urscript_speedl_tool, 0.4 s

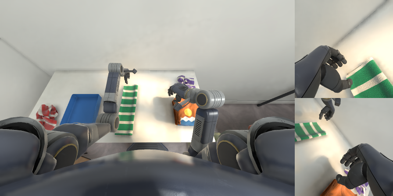R 147 501 271, -4 100 8, -42 -9 90, 30, tips 15 24 124, 21 69 126, 4 69 126, -13 70 121, -27 72 109. L -162 637 505, 0 100 -10, -5 -10 -99, 42, tips 15 -18 124, 21 -75 125, 4 -76 125, -12 -76 122, -27 -78 109. Base. Head 0 62. Camera 745, 0 88 47, 100 0 0

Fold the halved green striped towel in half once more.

speedl(in_tool([0.000, 0.000, 0.000, 0.00, 0.00, 0.00]), a=5) # right
rq_move(174) # right
set_thumb([0.000, 0.000, 0.000]) # right
set_index([0.000, 0.000, 0.000]) # right
set_middle([0.000, 0.000, 0.000]) # right
set_ring([0.000, 0.000, 0.000]) # right
set_little([0.000, 0.000, 0.000]) # right
speedl(in_tool([0.001, -0.010, 0.084, 0.00, 0.00, 0.00]), a=5) # left
rq_move(142) # left
set_thumb([0.000, 0.000, 0.000]) # left
set_index([0.000, 0.000, 0.000]) # left
set_middle([0.000, 0.000, 0.000]) # left
set_ring([0.000, 0.000, 0.000]) # left
set_little([0.000, 0.000, 0.000]) # left
set_base([0.000, 0.000, 0.000])
set_head([0.00, 0.00])
